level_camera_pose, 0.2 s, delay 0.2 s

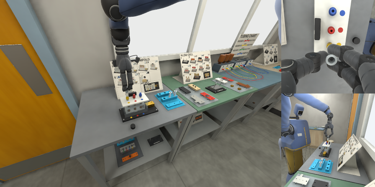R -82 272 459, 1 100 -2, 37 -2 -93, 0, tips 0 -11 175, 15 8 177, -15 9 178. Base. Head -1 34. Camera 1376, 0 57 82, 100 0 0
R480568365501600498537498407000t500500500i500500500m500500500 B500500500 E500500

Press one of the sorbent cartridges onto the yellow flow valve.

R480570365501600499537498407006t500492500i500509499m500509499
